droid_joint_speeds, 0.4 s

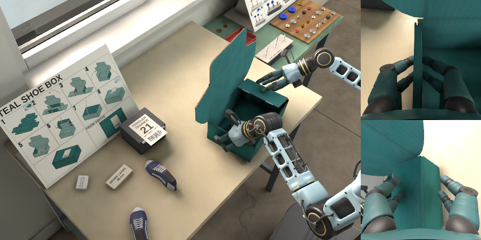R joints -8 11 -1 114 46 -61 105, 496 -142 878, 61 56 -56, 1 -71 -70, 73, tips 18 -45 131, 19 45 131, -19 45 131, -19 -45 131. L joints 3 4 -27 103 -14 -73 118, 510 111 819, 59 4 -80, 1 -100 -4, 6, tips 18 8 129, 19 -14 130, -19 -13 130, -19 9 128. Torso joints 733. Base. Camera 197 792 1866, 36 -50 -79, -80 -60 1

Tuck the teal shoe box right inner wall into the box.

[0.08, -0.08, -0.26, 0.09, -0.59, -0.15, 0.21, 0.34, 0.000, 0.000, 0.000, 0.000, 0.000, 0.000, 0.000, 0.000, 0.000, 0.000, 0.001, -0.003, 0.00, 0.00, 0.00, 0.00, 0.00, 0.00, 0.00, 1.00, 0.000, 0.000, 0.000, 0.000, 0.000, 0.000, 0.000, 0.000, 0.000, 0.000, 0.000, 0.000, 0.000, 0.000, 0.000, 0.000]
